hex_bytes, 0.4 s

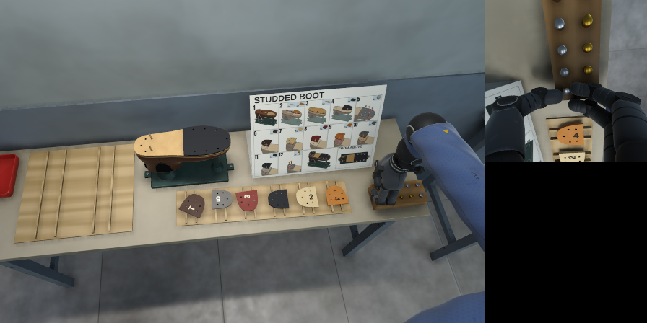R 461 1075 458, 0 100 0, -5 0 -100, 9, tips 0 -17 158, 15 16 159, -15 14 160. Base. Camera 1898, 2 89 46, 100 -2 0

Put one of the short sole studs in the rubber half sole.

8007F97FF800800800FBA8007E17FC8008177FC8007B87FD800800800
